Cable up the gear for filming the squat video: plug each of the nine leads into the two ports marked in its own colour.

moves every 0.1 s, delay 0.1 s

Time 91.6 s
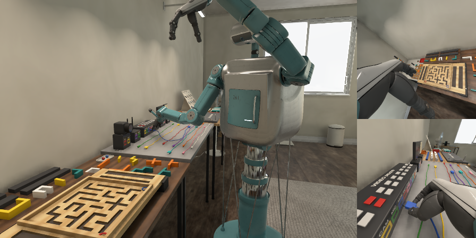C510 R456599679443580520538504592006t521532624i516559625m507546562e528562598 L511467461500600500582500557096t515512623i521394624m504394625e583466458

hold
Rt498524491i503479491
hold
Rt497521492i504480491
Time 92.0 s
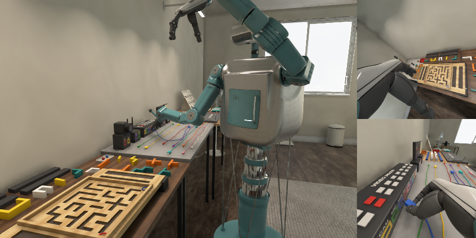C510 R456599679443580520538504592005t522533624i518561626m507546562e528562598 L511467461500600500582500557096t515512623i521394624m504394625e583466458

Rt498516494i498482492
Rt501513496i497484494
Rt502512496i498486495
Rt502511497i501489497
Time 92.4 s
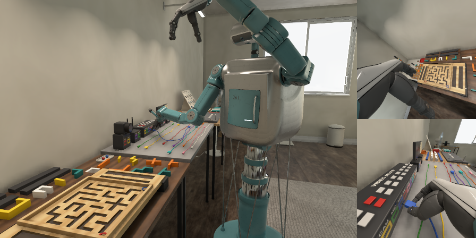C510 R456599679443580520538504592006t519533624i516561625m507546562e528562598 L511467461500600500582500557096t515512623i521394624m504394625e583466458

Rt501510497i501490497
Ri501491497
Rt499509498
Rt499508498
